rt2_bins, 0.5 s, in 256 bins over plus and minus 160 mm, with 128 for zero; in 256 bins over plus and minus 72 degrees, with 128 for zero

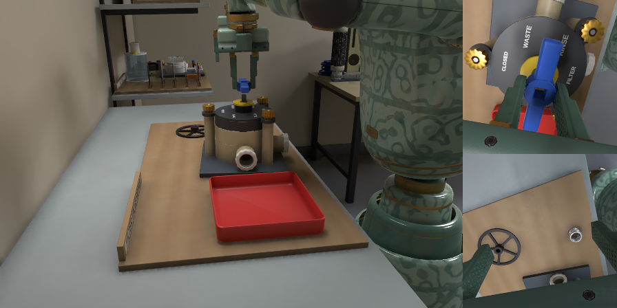R 461 -314 220, -1 0 -100, -99 10 1, 110. L 490 6 202, -1 -1 -100, -99 10 1, 31. Base. Camera 621 858 372, -11 -92 -37, -99 12 -2

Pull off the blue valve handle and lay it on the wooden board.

0 134 199 126 128 127 128 45 169 171 133 128 128 105 254 128 128 128
